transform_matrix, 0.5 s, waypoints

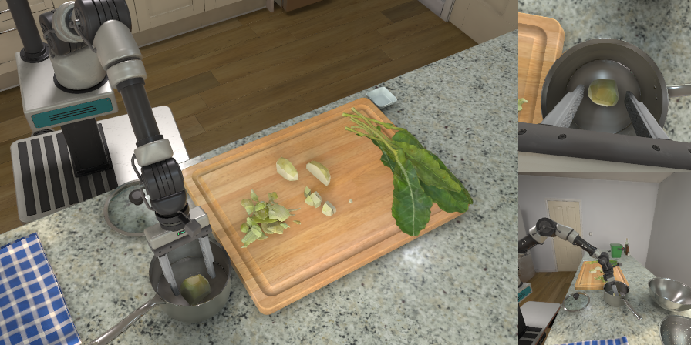R 137 -687 959, 5 -34 -94, -99 -16 1, 77. Camera 51 -1300 2069, 23 59 -77, 94 -35 1
matrix: 0.156 -0.986 0.051 0.137 -0.927 -0.164 -0.338 -0.687 0.342 0.005 -0.940 0.959; gripper: 0.077

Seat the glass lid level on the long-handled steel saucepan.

matrix: 0.159 -0.986 0.043 0.125 -0.952 -0.165 -0.258 -0.633 0.261 0.000 -0.965 1.055; gripper: 0.072
